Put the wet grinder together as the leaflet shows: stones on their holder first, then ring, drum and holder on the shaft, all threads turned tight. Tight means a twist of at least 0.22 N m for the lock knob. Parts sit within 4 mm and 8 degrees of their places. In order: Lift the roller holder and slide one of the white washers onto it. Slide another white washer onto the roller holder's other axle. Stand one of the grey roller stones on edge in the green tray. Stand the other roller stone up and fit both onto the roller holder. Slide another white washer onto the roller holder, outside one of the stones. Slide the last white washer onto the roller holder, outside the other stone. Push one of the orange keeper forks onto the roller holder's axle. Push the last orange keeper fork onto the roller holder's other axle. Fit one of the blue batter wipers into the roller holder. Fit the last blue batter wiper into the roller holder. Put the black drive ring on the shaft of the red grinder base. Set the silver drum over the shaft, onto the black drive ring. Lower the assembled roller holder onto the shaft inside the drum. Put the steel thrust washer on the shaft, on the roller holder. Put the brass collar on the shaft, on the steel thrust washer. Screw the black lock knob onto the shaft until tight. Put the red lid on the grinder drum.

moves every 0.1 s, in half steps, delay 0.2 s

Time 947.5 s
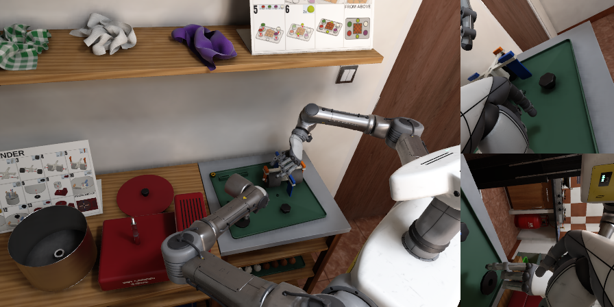C542 R565721475428567484518497402031t513518634i516584635m507547580r489543571e670667471 L545753448500600500432500427053t511497633i516401636m507453580r489457571e486687354

L456508495502450500500
L460516496502448500500
L468522498500448500500
L474526497500452500500
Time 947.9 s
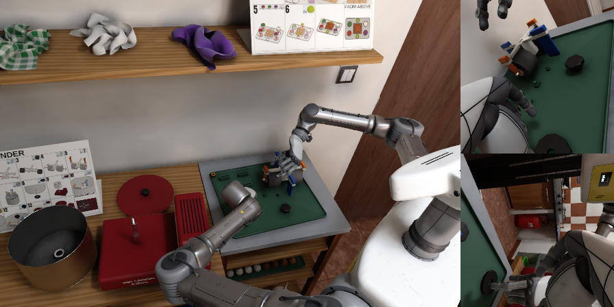C542 R565721475428567484518497402031t513518634i516584635m507547580r489543571e670667471 L536755447500600500463500407053t511497633i516401636m507453580r489457571e486696345

L482524497501464502500
L490516498501476502500
L496508499500488502500
hold
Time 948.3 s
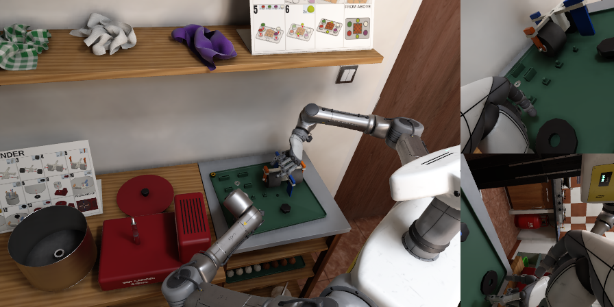C542 R565721475428567484518497402031t513518634i516584635m507547580r489543571e670667471 L532760447501600500490500400053t511497633i516401636m507453580r489457571e491706342

hold
L501498496502500500500
hold
hold
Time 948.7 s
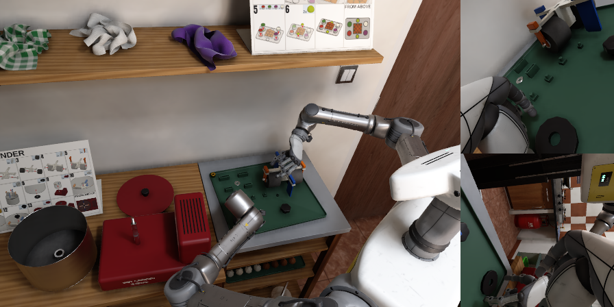C542 R565721475428567484518497402031t513518634i516584635m507547580r489543571e670667471 L532760447500600500492500400053t511497633i516401636m507453580r489457571e491706342

L500498498500496500500
L499500496500490500500
L500502494500482500500
L501504494500474500500
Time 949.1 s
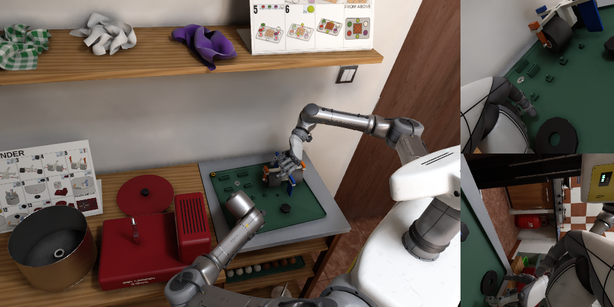C542 R565721475428567484518497402031t513518634i516584635m507547580r489543571e670667471 L532760447500600500496500400053t511497633i516401636m507453580r489457571e492708341

L505508495500476500500
L509510498501482502500
L511516499500488502500
L513518499t500497501
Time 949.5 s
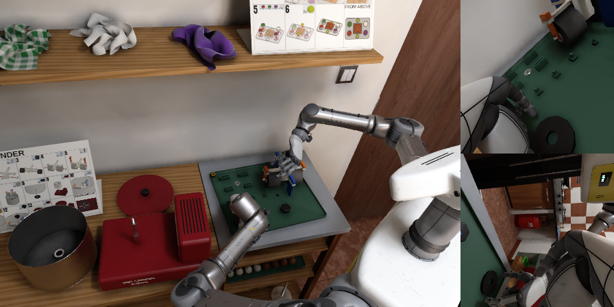C542 R565721475428567484518497402031t513518634i516584635m507547580r489543571e670667471 L532762447500600500512500401053t511497633i516401636m507453580r489457571e497713341

L511514499t501494501i500504500
L509508498t501494500
Lt500497500
Lt501497500i501504500
